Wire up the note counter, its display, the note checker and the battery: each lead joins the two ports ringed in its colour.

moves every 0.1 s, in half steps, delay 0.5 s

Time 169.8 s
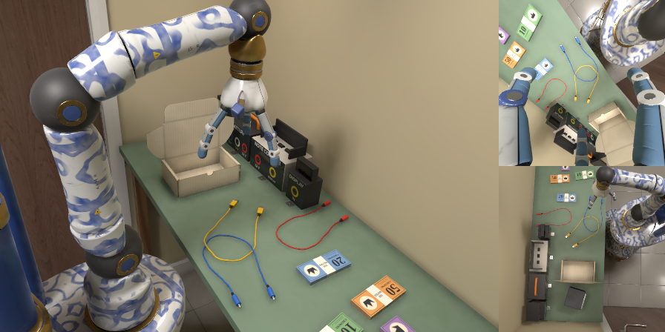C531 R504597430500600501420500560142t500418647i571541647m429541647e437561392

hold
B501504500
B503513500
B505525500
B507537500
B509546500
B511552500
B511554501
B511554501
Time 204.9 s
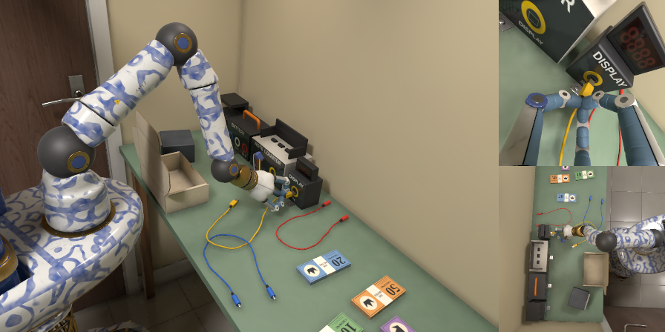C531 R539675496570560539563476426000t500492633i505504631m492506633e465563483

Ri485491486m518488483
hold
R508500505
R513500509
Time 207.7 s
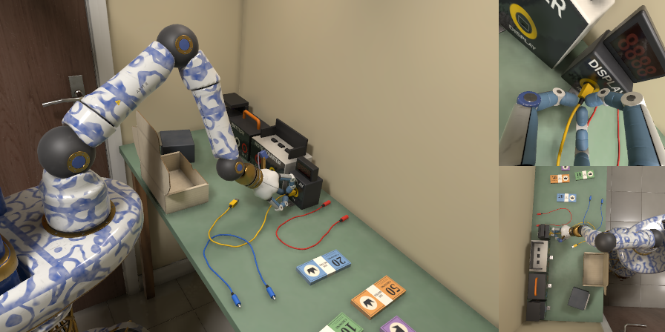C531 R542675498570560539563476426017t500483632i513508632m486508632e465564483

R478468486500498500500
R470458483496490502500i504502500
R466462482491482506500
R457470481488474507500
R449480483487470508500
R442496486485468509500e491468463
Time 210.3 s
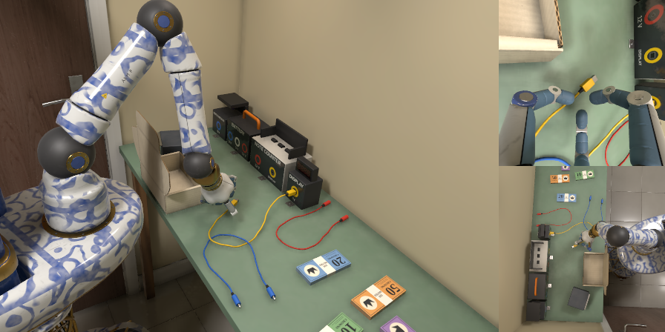C531 R498678489529582549595471491026t500479632i518510632m482510633e458550474

Rt500503500i498499500m501499500
Rt500505501i496498500m503497501
Ri496498500
R502506501501500498500t500504500i496498500m503497500
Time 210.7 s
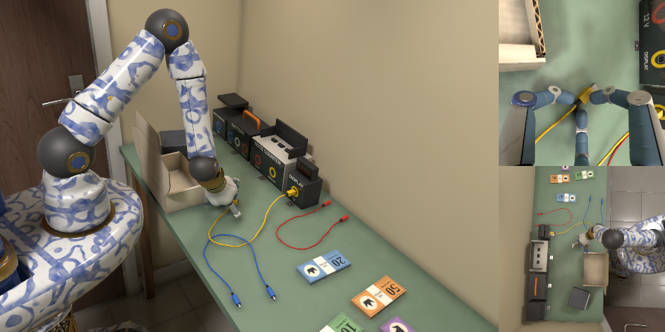C531 R501684493529582549595472491026t500479632i518510632m482510632e461556479

Rt500504500i496498500m503497500
Rt500504500i496498500m503497500
Rt500504500i496497500m503497500
Rt500504500i500499500m503497500
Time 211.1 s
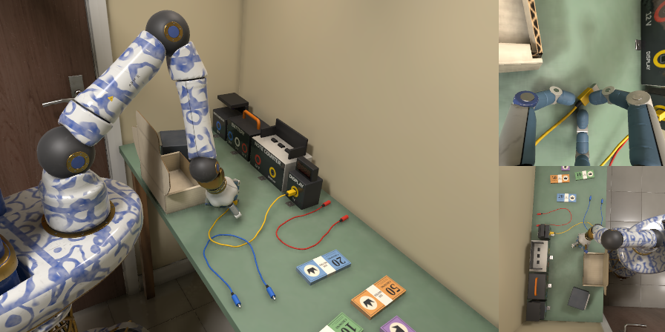C531 R501684493529582549596472491022t500482632i517510633m484511632e461556479

Rt500499500m503497500
Rt500502498i496497497m503497497
Rt500503497i494497496
R501502503m503497497
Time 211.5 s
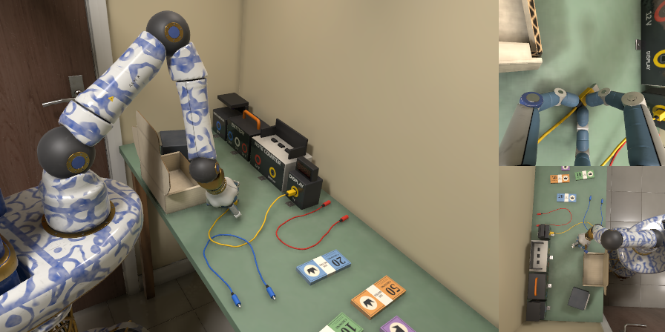C531 R501684493529582549595471491012t500487632i512507633m488508632e461556479

R502496501i496499499
R500484500t500502499i498499500
R500470500
R498458499t500503498i498499500m504497497
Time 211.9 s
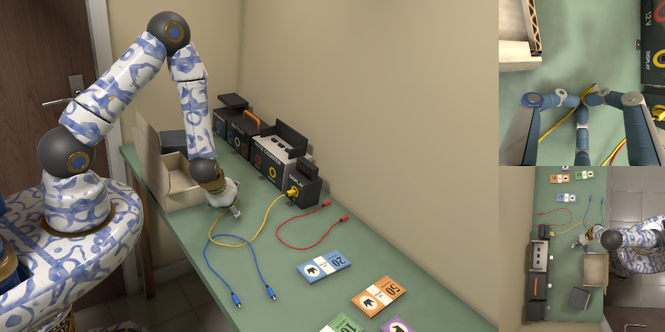C531 R501684493529582549595471491009t500488632i512506632m490507632e461556479

R500458500t500504498i496498498m504497497
R500472500i496497498m505496497
Rt500505498i496497498m506495496
R500498500t500506497i496497497m507495495
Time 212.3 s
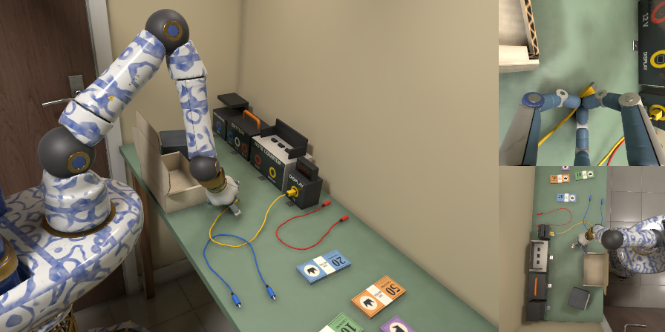C531 R501682493529582549595471491005t500489631i508505630m491506631e460555478

Ri495497497m508494494
R502498501t500507495i494497496m509494493
R514488512502506501500t500508495m510493492
R526478522501512503500i493496495
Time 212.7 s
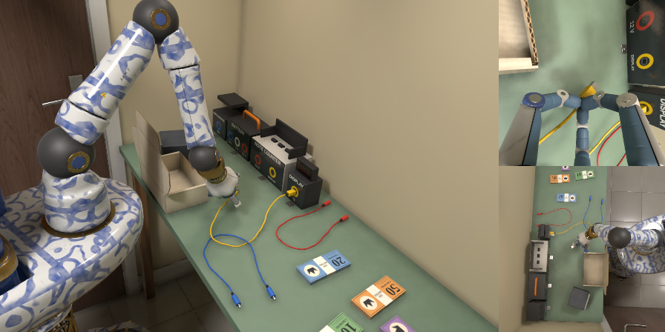C531 R501675494529582549595471491002t500490631i506503629m492506631e455548474

R535472535496518507500t500509494m511492491
R537470546492522509500i492495494m512492491
R533476555492528509500e484486492
R526486563493532507500e491496503
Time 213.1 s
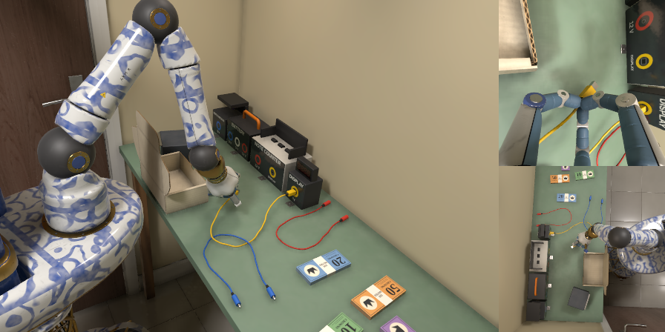C531 R502674494530582549595472489001t500491632i505503629m492506632e455547474

R518498560502532501500e484510535
R514508552510530492500t500510493i491494493m513491489
R512514539517526485500t500512492i489494491m514490488
R516514530519522482500t500513491i488493490m516489486
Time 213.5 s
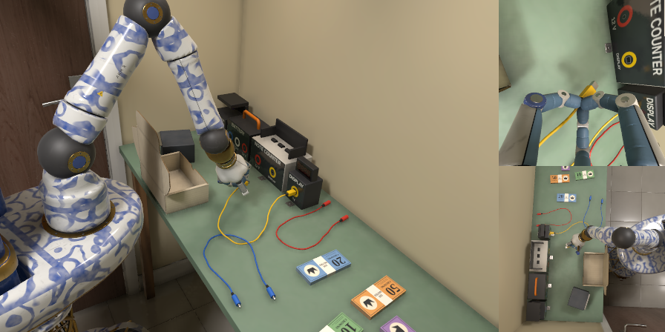C531 R509669503532585541594476476001t500491632i505503630m492506632e451544472

R520514520518520483500t500514490i487492489m517489485
R520514513514520485500i487492488m517488484e471546562
R518514512509516489500e475542553
R517512511507510493500e483536541
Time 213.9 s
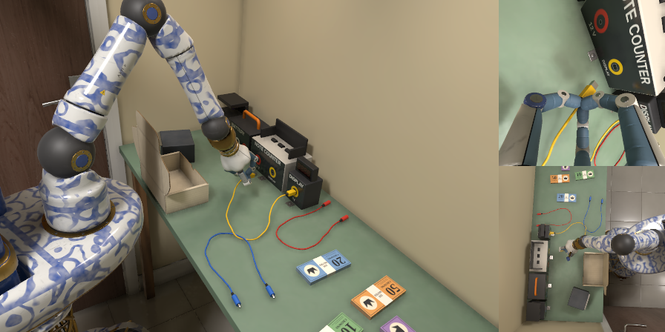C531 R513670514543582538586476455001t500491632i505503630m492506633e446548483

R512508508503506495500t500512491i488493490m516489486e492522523
Rt500510493i491494493m513490489e496510509
hold
hold
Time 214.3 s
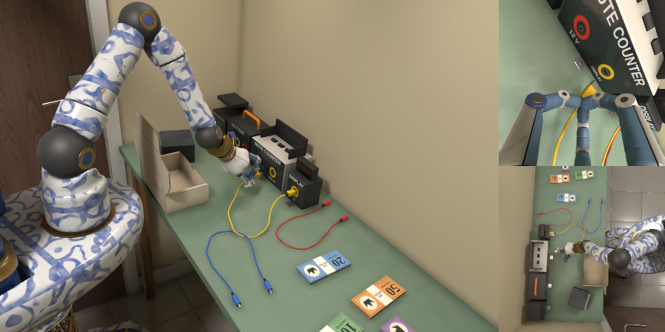C531 R517673518555574539577474442001t500491633i505503630m492507633e441557495

R509500504503502499500e501506506
R516500508504504501500e502512508
R519502510504504501500e501514510
R518500509504504501500e500514512
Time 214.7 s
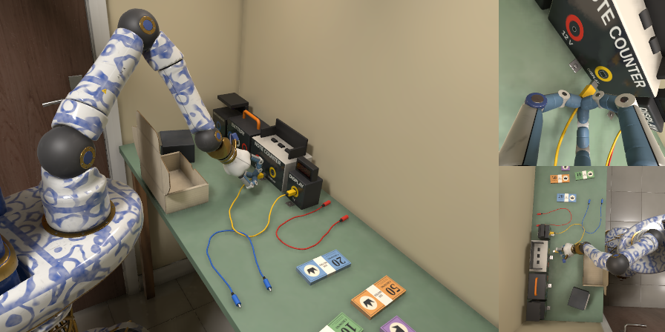C531 R518674519558572539575473439001t500491633i505503630m492507633e440559498

R514500507503504499500e498512511
R512500508e497510508
R510500507e497510508
R510498507e497510508
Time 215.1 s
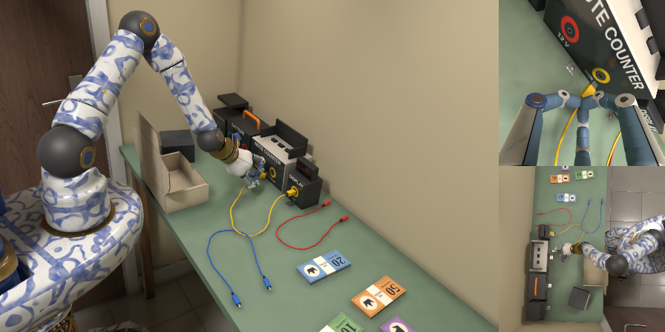C531 R521674521558571539573474437001t500491633i505503631m492507633e440561499

R513498506e501508506
R513500506
R510500507t500511492i490494492m514490488
Rt500513491i488493490m515489486
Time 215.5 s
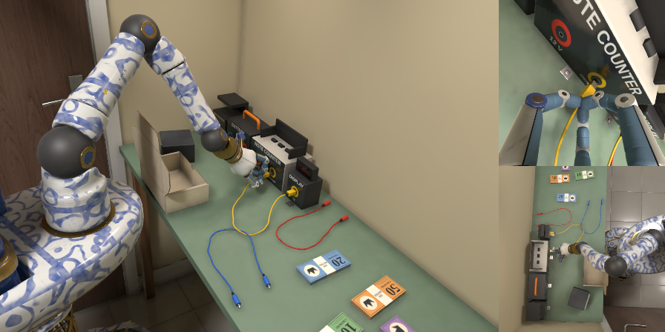C531 R524674522559571539572475436001t500491633i505503631m492506633e440564501

Rt500514489i487492488m517488484
Ri486492488
hold
R509500504
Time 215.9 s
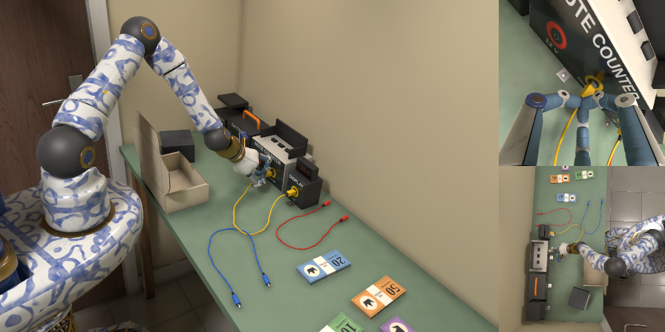C531 R526674523559571539572475436001t500491633i505503630m492506633e440565502

R514500507
R518498512
R522498514
R526500515
R523500513
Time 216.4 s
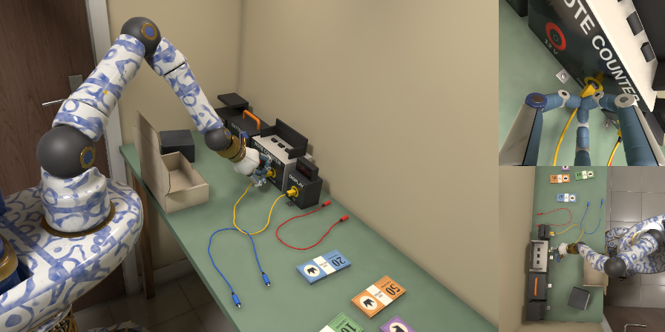C531 R526674523559571539572475436001t500491633i505503630m492506633e440565502

R523500513
R521500512
R513500509
R505500503
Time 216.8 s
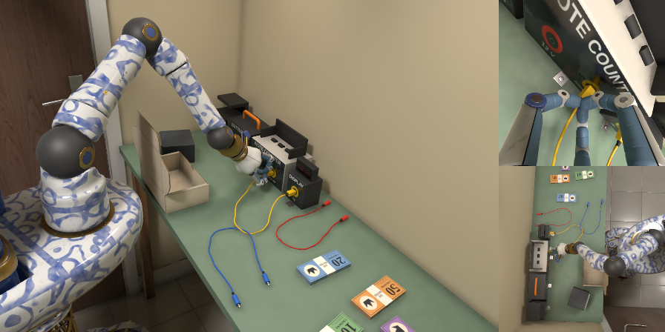C531 R527674524559571539573475436000t500490633i504503630m492506633e441565502

hold
R506500502
hold
hold
R504500501
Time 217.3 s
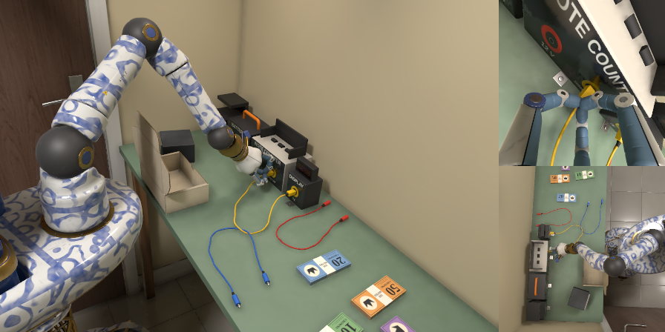C531 R527674524559571539573475436001t500490633i504502630m492505633e441565502

R503500499
Rt500510493i492495493m513492489
Rt500501497i502501499m502498496
Rt500494499i509505502m495502499
Rt500493500i510506503m493503500
Rt500493501m493503501
Rt500497501m497502501
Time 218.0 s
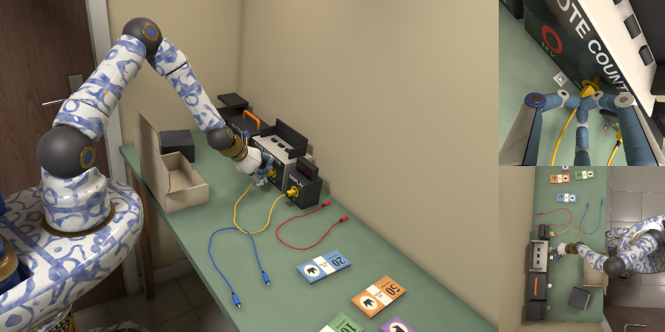C531 R527674524559571539572475436000t500490633i504503630m492505633e441565502

hold
Rt500501500
hold
hold
R487482491t500496500i504502500m496502500
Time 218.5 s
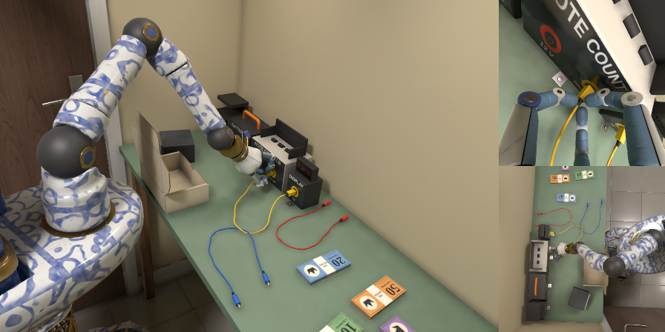C531 R528674524559571539572475436015t500484633i513507632m486508632e441565502

R477464480t500495500
R475450457499506502500i503502500
R485448435499512502500
R501452415501520503500
R516462403501524506500
R527472398502530508500e525460444
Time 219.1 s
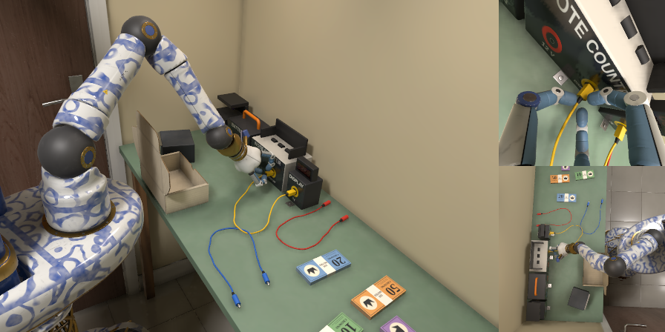C531 R526672523559571539572475436021t500482633i516509633m484509633e440564501

R531478398503532509500e531464442
R529482402507534512500
R527482408507534514500
R522484416508534517500
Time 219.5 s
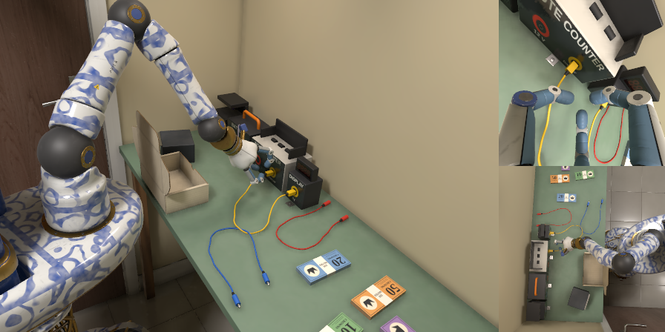C531 R524662509562571533566476428026t500479633i518510633m482511633e436553494

R518484421510534518500
R515484426510534518500
R514484428507534519500
R512484431503534517500
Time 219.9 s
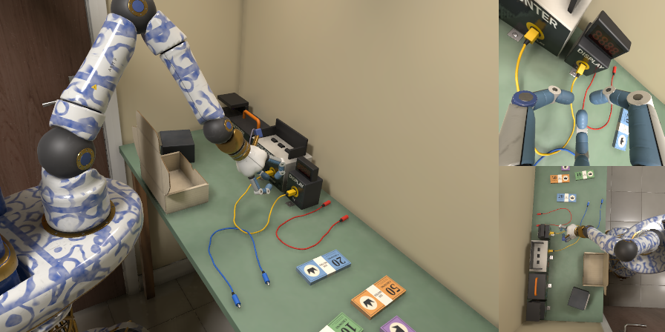C531 R530657487562575521549484414027t500479633i518511633m482511633e442546482

R512482431502534516500e520486386
R505486431497534515500e515494412
R499494432495536516500e510498449
R495504439492536512500e509504489
